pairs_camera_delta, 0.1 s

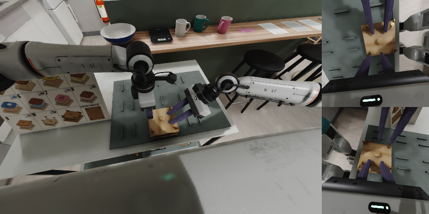R 49 49 504, -65 51 57, -19 -83 53, 38. L -51 22 479, 0 54 84, 18 83 -53, 37. Base. Head -10 57. Camera 525, 0 -54 -84

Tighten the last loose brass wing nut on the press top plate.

R: position x=+2 y=+7 z=+9 rotation rx=+0.0 ry=+1.0 rz=-0.9 grip=+1 | L: position x=+2 y=+13 z=-7 rotation rx=-0.5 ry=-12.4 rz=-19.4 | base forward=+0 left=+0 turn_left=+0.0 | head pan=+0.1 tilt=-0.1
